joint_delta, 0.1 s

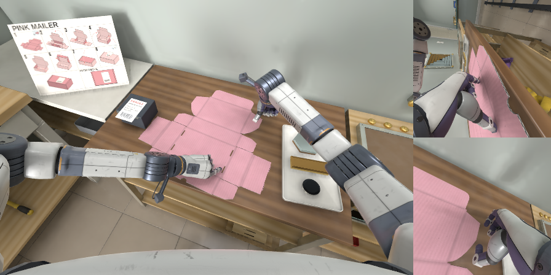R joints 48 22 -47 69 24 -87 70, 653 -218 49, -18 16 -97, 73 -64 -24, 30, tips 16 16 107, 16 78 107, 6 44 75, -10 40 66, -22 39 60. L joints 61 38 -108 106 10 -17 -3, 457 9 11, 64 -19 -75, 29 96 0, 72, tips 14 13 123, 14 -106 123, 6 -44 74, -10 -40 66, -21 -39 60. Torso joints 776. Base. Head 0 55. Camera 121 0 657, 58 0 -81, 0 -100 0

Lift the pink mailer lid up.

R501499500496500502498499t500500500i500500500m500500500r500500500l500500500 L497496499493500500500499t501499500i501500501m500500500r500500500l500500500 B500500500
